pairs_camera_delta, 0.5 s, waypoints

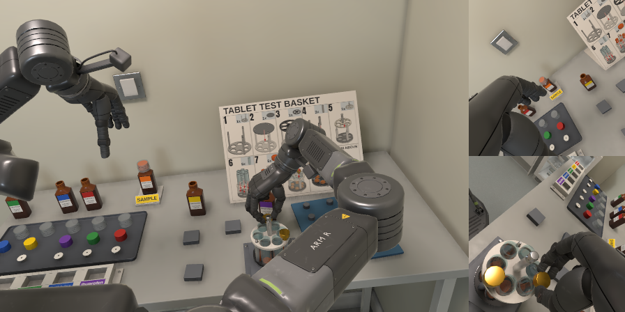R 83 148 928, 12 85 51, -98 17 -6, 15, tips 14 32 123, 24 63 124, 5 63 124, -10 40 61, -21 40 55. L -233 -38 727, 12 85 51, -2 52 -85, 96, tips 15 12 123, 21 -106 124, 4 -106 125, -13 -107 122, -28 -104 102. Base. Camera 721, -11 -85 -51

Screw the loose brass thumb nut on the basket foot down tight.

R: position x=-1 y=+1 z=-1 rotation rx=+6.9 ry=+47.9 rz=+28.7 grip=-14 thumb thumb_x=+4 thumb_y=+17 thumb_z=-5 index index_x=-2 index_y=-8 index_z=-2 middle middle_x=+0 middle_y=-7 middle_z=-2 ring ring_x=+0 ring_y=+1 ring_z=-4 little little_x=+0 little_y=+1 little_z=-3 | L: position x=-1 y=+0 z=+0 | base forward=+0 left=+0 turn_left=+0.0
